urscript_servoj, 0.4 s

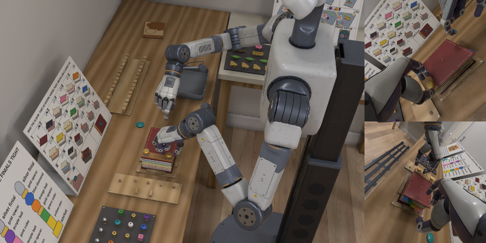R joints 40 41 -52 110 82 -61 -36, 449 -55 116, 2 18 -98, 9 98 18, 41, tips 15 8 117, 15 86 118, 6 43 74, -10 40 66, -21 39 60. L joints 5 20 -26 135 9 -94 22, 416 125 102, 1 0 -100, -97 24 0, 32, tips 19 -23 124, 25 -71 126, 6 -69 125, -10 -42 58, -22 -40 53. Torso joints 735. Base. Camera 230 1342 1325, 9 -75 -66, -98 -17 6
servoj([0.6921, 0.7152, -0.9092, 1.9275, 1.4287, -1.0702, -0.6212]) # right
rq_move(145) # right
set_thumb([0.015, 0.008, 0.117]) # right
set_index([0.015, 0.086, 0.118]) # right
set_middle([0.006, 0.043, 0.074]) # right
set_ring([-0.010, 0.040, 0.066]) # right
set_little([-0.021, 0.039, 0.060]) # right
servoj([0.0816, 0.3518, -0.4464, 2.3584, 0.1564, -1.6350, 0.3798]) # left
rq_move(169) # left
set_thumb([0.019, -0.023, 0.124]) # left
set_index([0.025, -0.071, 0.126]) # left
set_middle([0.006, -0.069, 0.125]) # left
set_ring([-0.010, -0.042, 0.058]) # left
set_little([-0.022, -0.040, 0.053]) # left
set_torso([0.735])
set_base([0.000, 0.000, 0.0000])

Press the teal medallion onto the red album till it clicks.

servoj([0.6963, 0.7492, -0.8867, 1.9407, 1.4694, -1.0861, -0.6369]) # right
rq_move(146) # right
set_thumb([0.015, 0.009, 0.118]) # right
servoj([0.1219, 0.3389, -0.4391, 2.3836, 0.1755, -1.7036, 0.3801]) # left
rq_move(166) # left
set_thumb([0.016, -0.022, 0.124]) # left
set_index([0.024, -0.071, 0.125]) # left
set_middle([0.006, -0.072, 0.125]) # left
set_ring([-0.010, -0.040, 0.065]) # left
set_little([-0.022, -0.039, 0.058]) # left
set_base([0.000, 0.000, 0.0004])
